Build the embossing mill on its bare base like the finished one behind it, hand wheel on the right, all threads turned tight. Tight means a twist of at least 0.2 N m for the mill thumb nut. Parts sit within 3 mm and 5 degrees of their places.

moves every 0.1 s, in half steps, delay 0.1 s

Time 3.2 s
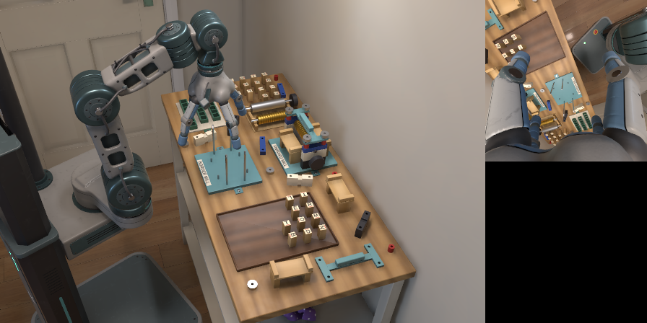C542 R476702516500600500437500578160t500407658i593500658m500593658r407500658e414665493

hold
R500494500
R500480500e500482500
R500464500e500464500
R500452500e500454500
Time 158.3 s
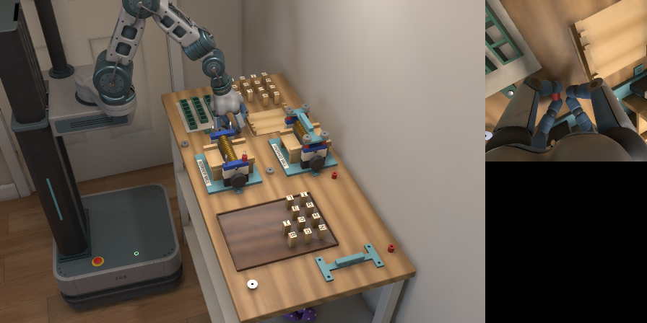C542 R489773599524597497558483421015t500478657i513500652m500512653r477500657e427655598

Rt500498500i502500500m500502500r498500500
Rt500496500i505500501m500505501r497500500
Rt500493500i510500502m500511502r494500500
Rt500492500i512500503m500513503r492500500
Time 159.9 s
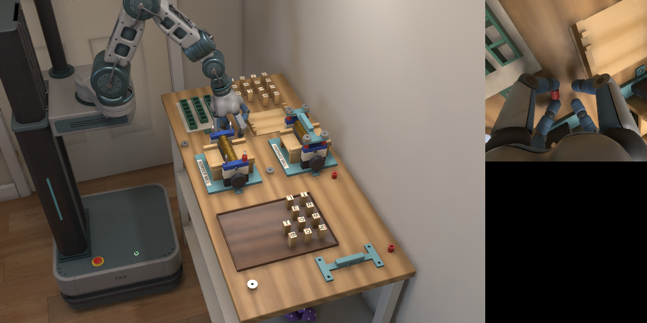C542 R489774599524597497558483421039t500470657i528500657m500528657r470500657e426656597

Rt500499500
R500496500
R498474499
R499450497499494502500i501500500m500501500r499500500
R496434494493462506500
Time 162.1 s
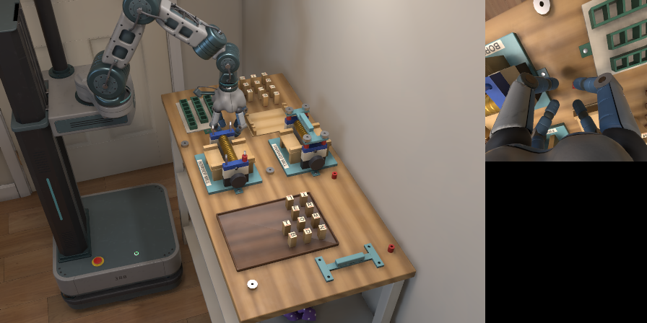C542 R484766594500600500574500567044t500468657i532500657m500532657r468500658e427657594

hold
R499516502500508500500e503510497
R499532504500514500500
R499538504500512500500
R501532503t500506500i494500500m500494500r506500500
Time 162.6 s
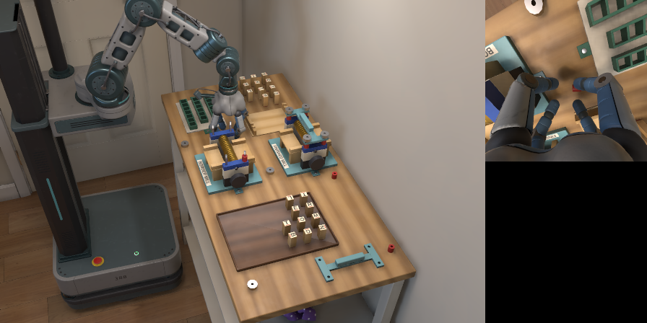C542 R484770594499600500578500563044t500468657i532500657m500532657r468500658e428659593

R499524502t500512500i488500500m500488500r512500500
R500516500t500512500i488500500m500488500r512500500
Rt500511500i488500500m500488500r512500500
R500502500t500502499i496500498m500496498r504500498
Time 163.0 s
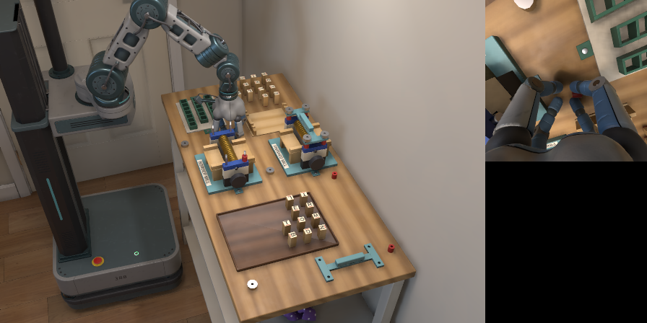C542 R484775594500600500579500561022t500480658i522500658m500521658r479500658e432660594

Rt500502497i492500495m500493495r506500496
Rt500503496i489500493m500489493r507500494
hold
Rt500502499r504500498
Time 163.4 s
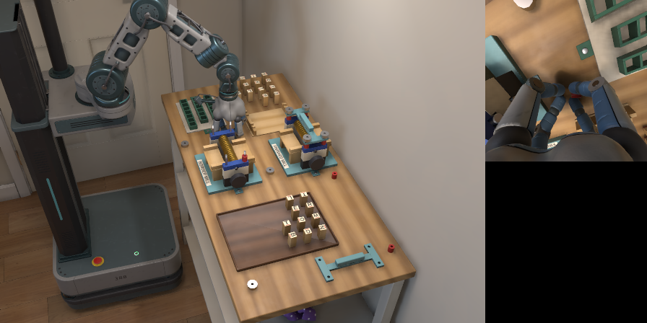C542 R484775594500600500579500561016t500485654i520500657m500520657r487500653e432661594

R500490500
R500470500
R500454500
R500448500
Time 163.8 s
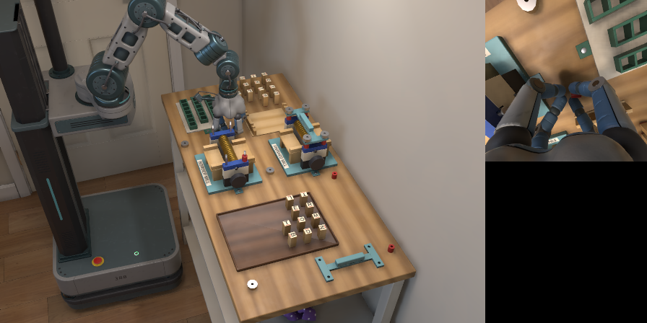C542 R484771594500600500579500561015t500486654i520500656m500520656r489500652e430659594

R500456500
R500468500
R500482500
R500492500
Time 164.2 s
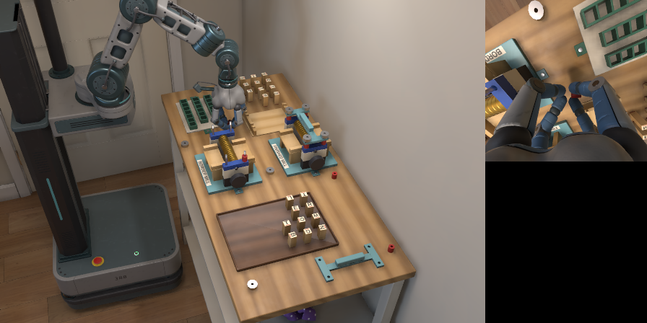C542 R484763594500600500579500561015t500486654i520500656m500520656r489500652e425656594

hold
hold
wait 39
R502498501494494498500
R503498503485488494500
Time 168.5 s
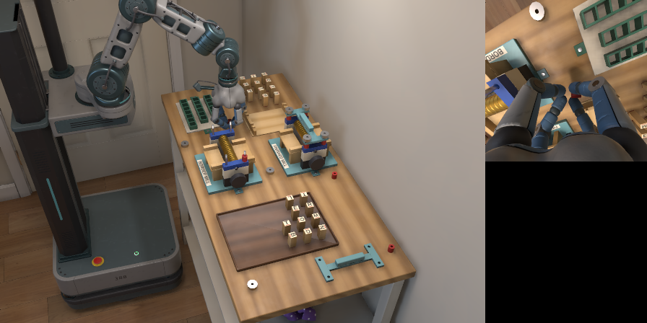C542 R484763594500600500579500561015t500486654i520500656m500520656r489500652e425656594

R506496507476480490500
R506496507470476490500
R508496507466472488500
R508498507462470487500
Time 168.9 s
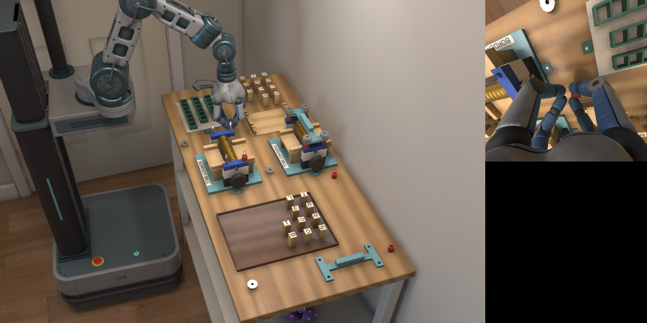C542 R485762595506599486571506570015t500486654i520500656m500520656r489500652e424655599

R508498507460470486500
R506496507460470486500
R506496507462470487500
R506498507462470487500
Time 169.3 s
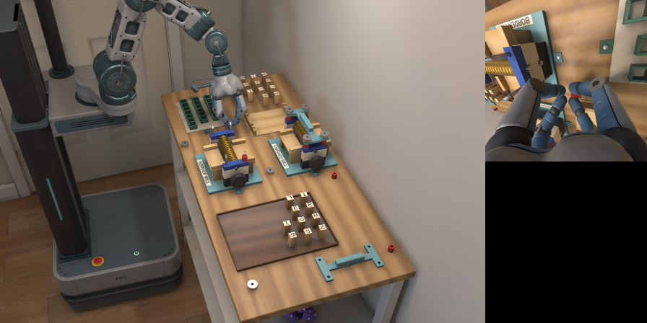C542 R487761595518592466558519579015t500486654i520500656m500520656r489500652e424655607

R506500507462470487500
R504502506462470487500
R503502503462470487500
R503502503462470487500
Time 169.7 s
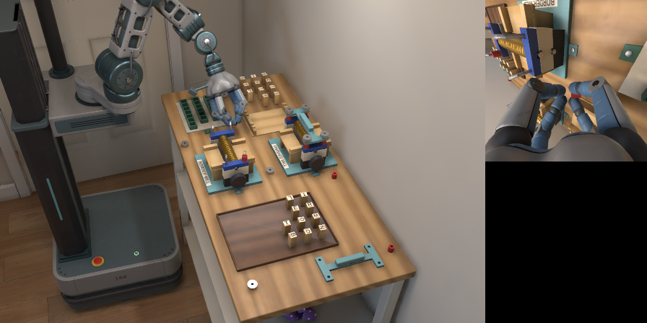C542 R488761596535578448542536583015t500486654i520500656m500520656r489500652e426656618

R503502503464470488500
R503506503468474489500
R505518504480484492500
R507530503491494496500
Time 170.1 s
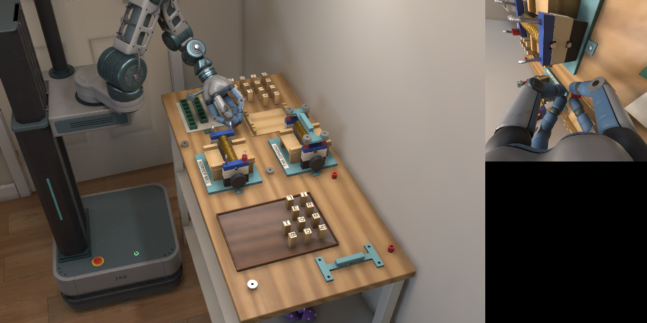C542 R490761596555558439527556578015t500486654i520500656m500520656r489500652e430662631

R506530502
R502522501
R500510500500500500500
hold
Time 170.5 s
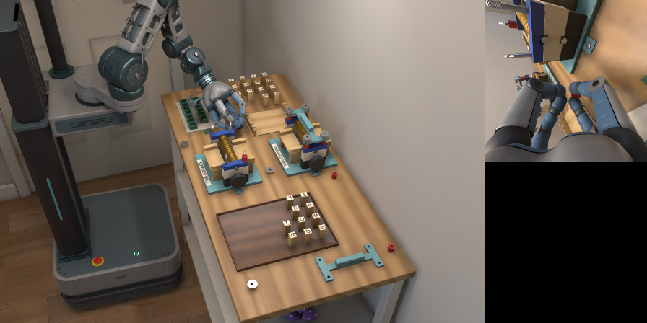C542 R491766597557554438526559576015t500486654i520500656m500520656r489500652e434668638

R500500500e467512465
Re467512463
hold
hold
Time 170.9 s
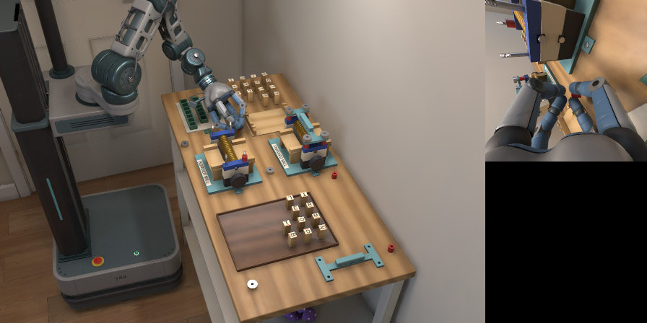C542 R491766596557554438526559576015t500486654i520500656m500520656r489500652e430670634

hold
hold
hold
hold
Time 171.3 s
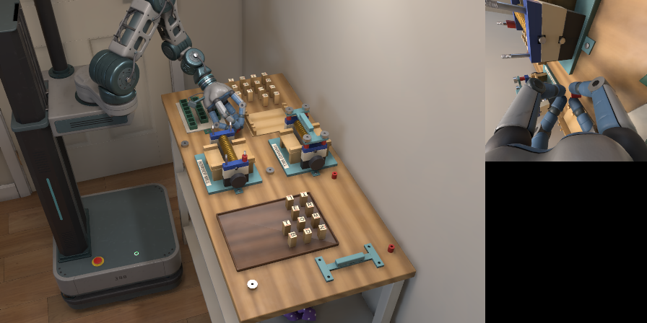C542 R491766597557554438526559576015t500486654i520500656m500520656r489500652e430670634

hold
hold
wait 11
R500514500
R500526500
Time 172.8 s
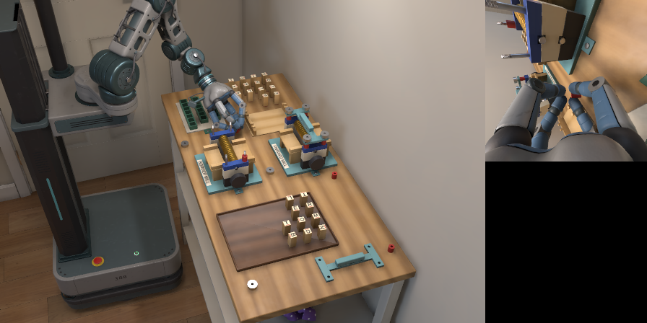C542 R491766597557554438526559576015t500486654i520500656m500520656r489500652e430670634

R500526500
R500518500
R497512503
R496506505
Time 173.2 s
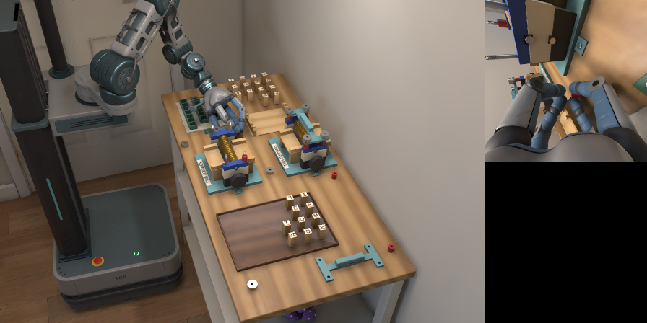C542 R491771597557554438526559576015t500486654i520500656m500520656r489500652e432674636

R493504508
R493506508
hold
Ri496500498m500496498
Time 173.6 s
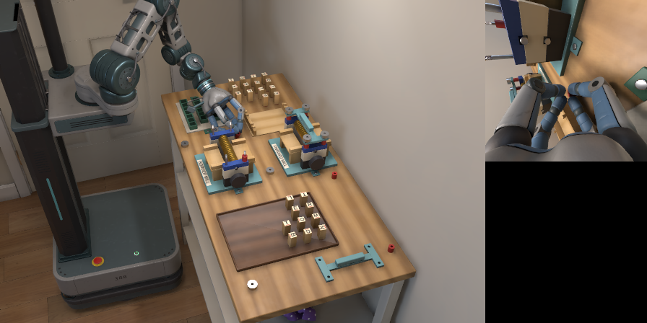C542 R490772598557554438526559576010t500486654i515500654m500515654r489500652e432675638

R500498500t500497501i503500501m500502501r496500502
Rt500489503i512500504m500511503r487500504
R499496502t500485503i517500504m500517504r482500504
Rt500488502i515500503r485500503
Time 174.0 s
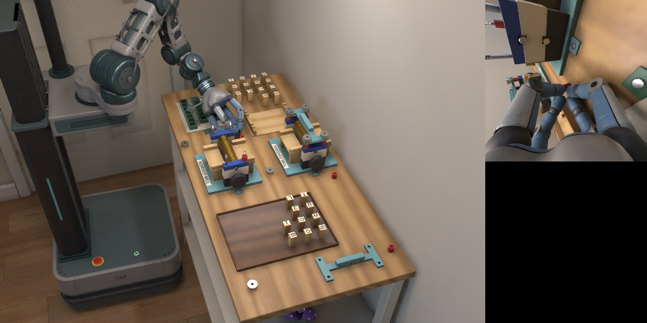C542 R490772598557554438526559576015t500482655i516500654m500516654r485500654e432675638

R500496500i509500502m500509502
Rr496500501
hold
hold
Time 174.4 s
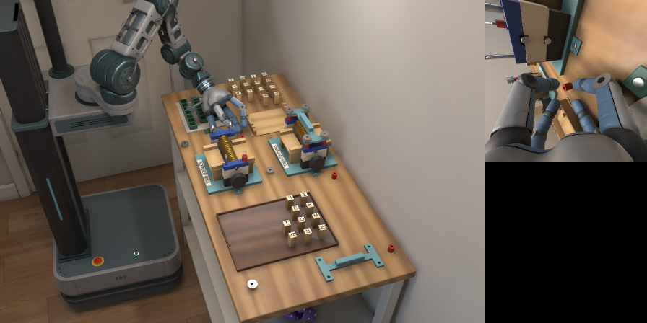C542 R489772598557554438526559576041t500470657i530500657m500530657r470500657e431674638

hold
R503484499503500503500t500504500i495500500m500495500r505500500
R504468495508502507500
R505468493516504515500t500504500i495500500m500495500r505500500
R506476491523508522500t500504500i496500500m500496500r504500500
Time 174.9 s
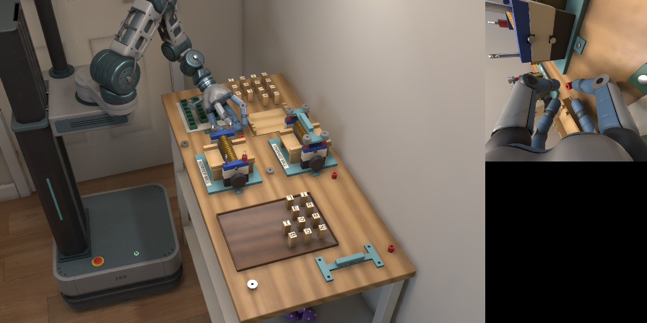C542 R490769598556557439525558578035t500473657i527500658m500527658r473500658e430670634

R509482493530510527500t500501500i497500499m500496499r503500499
R510482491532510528500t500504499i492500497m500492497r508500497
R511482489532508528500t500501500i498500499m500498499r502500499
R511484489532508528500t500503499i495500498m500495498r505500498
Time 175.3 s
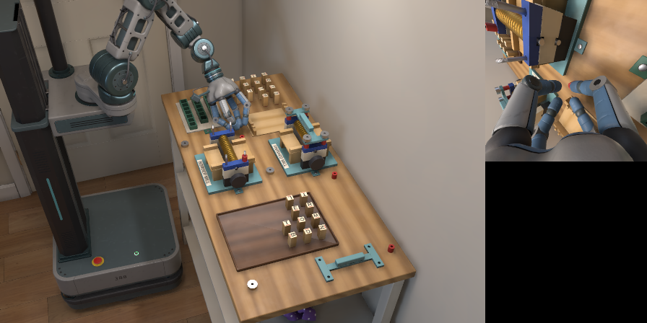C542 R491765597541576449521546586026t500476657i522500657m500522657r478500657e427659618

R511488489532508528500t500498501i503500502m500503502r497500502
R512490492530508527500t500501500i499500500m500498500r501500500
R512492492530510527500t500505499i494500498m500494498r506500498
R511498489529510529500t500501500i502500501m500502501r498500501
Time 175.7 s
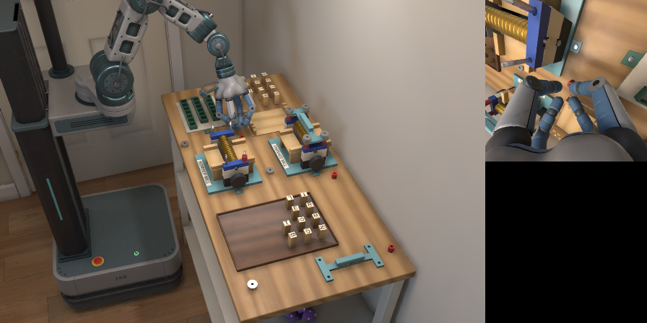C542 R493763595522592467519530594024t500477657i521500656m500520657r479500656e426657606

R512504487529510529500
R511508489526508527500t500497501
R508508490521506523500m500503501
R505510493517506517500
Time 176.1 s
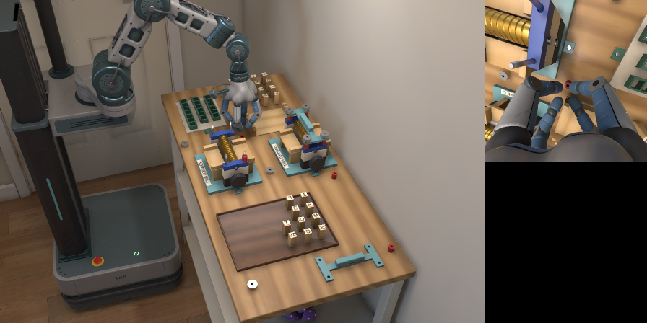C542 R494763594503599483521516597023t500478657i521500657m500521657r479500657e433660600

R504508495511504511500
R503506497507502505500
R500504500503502503500
hold
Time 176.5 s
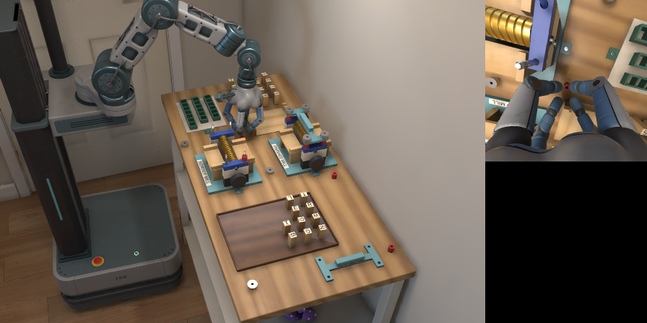C542 R495765592492599494523508597026t500477657i522500657m500522658r478500657e438663597

R500500500500500500500
hold
hold
R499518502
R499536502
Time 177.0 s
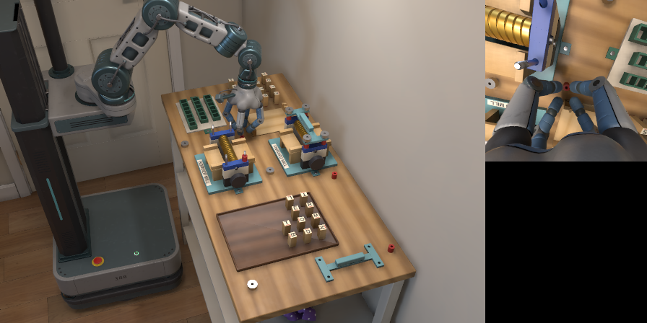C542 R495765593491599495523507597026t500477657i522500657m500522658r478500657e439663596

R499542502
R500536500t500504500i495500500m500495500r505500500
R500526500e508516497
R502516501t500505500i495500500m500495500r505500500
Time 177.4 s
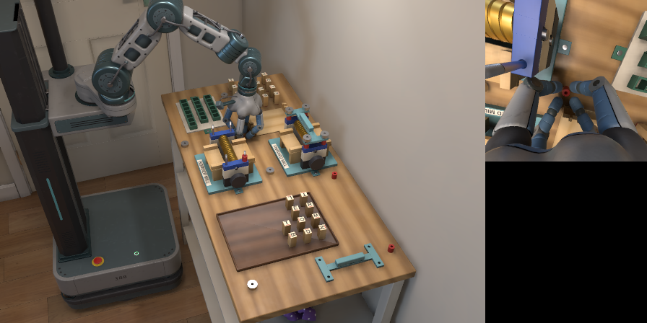C542 R495772593491599495523507597024t500478657i521500657m500522658r479500657e442665597

R500508500t500505500i495500500m500495500r505500500
Rt500501500i497500499m500497499r503500499
Rt500506497i490500495m500489495r510500495
Rt500510495i483500491m500483491r517500491
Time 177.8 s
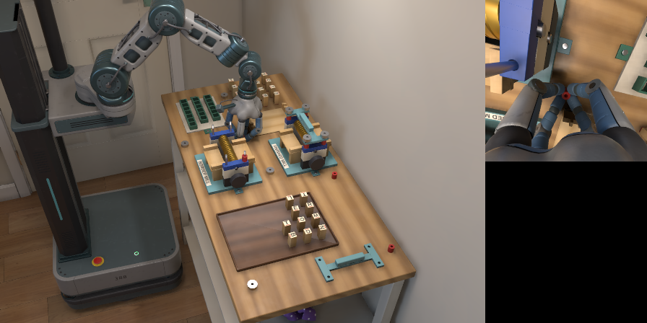C542 R495775593491599494523507597013t500484657i516500658m500516658r484500658e442667596

Rt500512493i481500489m500481489r519500489
R500488500t500512493i479500488m500479488r521500488
R498466499i480500488m500480488
R496436494i479500487m500479487r521500487
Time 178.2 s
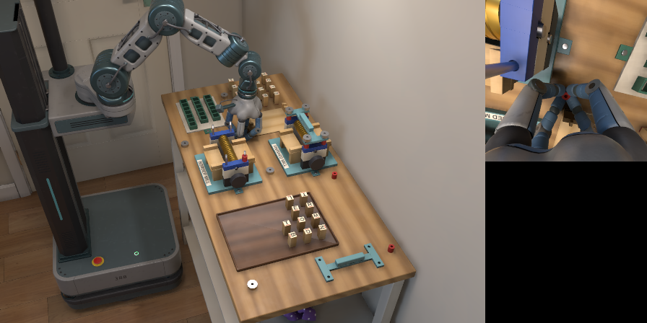C542 R495774593491599495523507597009t500486656i514500656m500514657r486500656e442667596

R494408489t500512494
R490390481
R488384476
R485394468
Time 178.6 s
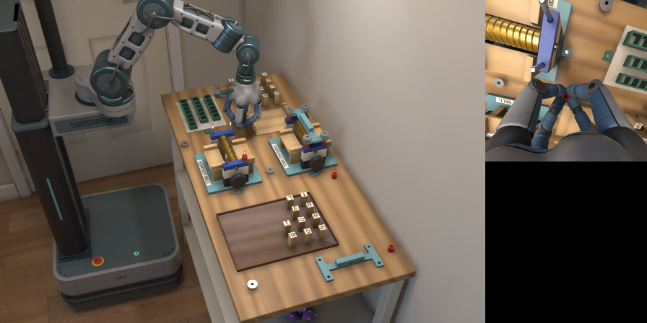C542 R493757591492600495523507597009t500486656i514500656m500514656r486500656e434660595

R478414457
R474442451
R475470454
R481490462
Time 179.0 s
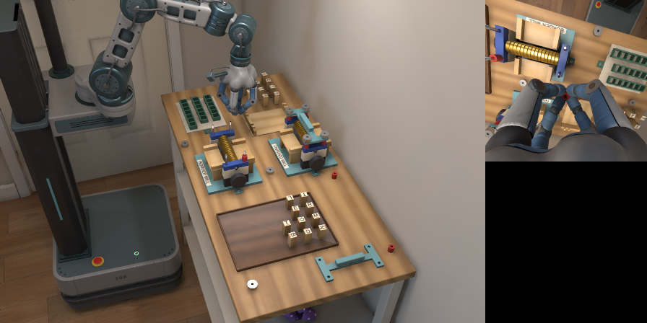C542 R489739583492600495523507597009t500486656i514500656m500514656r486500656e425655593

R486498475
R493500486
R498500495
hold
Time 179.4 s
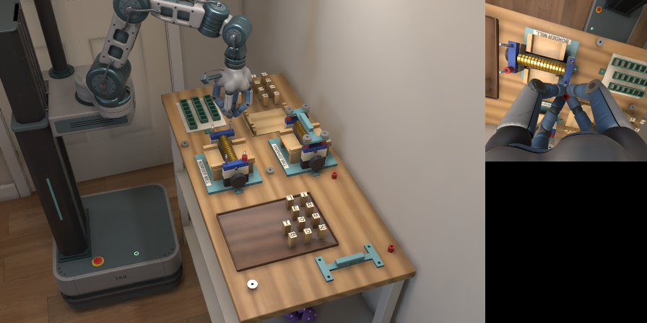C542 R486737577491599495523507597009t500486656i514500656m500514656r486500656e423655591

hold
hold
hold
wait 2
R499514502502500494500
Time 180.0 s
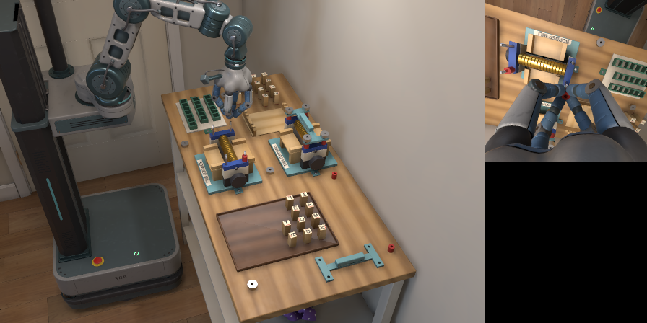C542 R486737577491599495523507597009t500486656i514500656m500514656r486500656e423655591

R497528503506500491500
R496528500505500493500
R498520499
R501520503
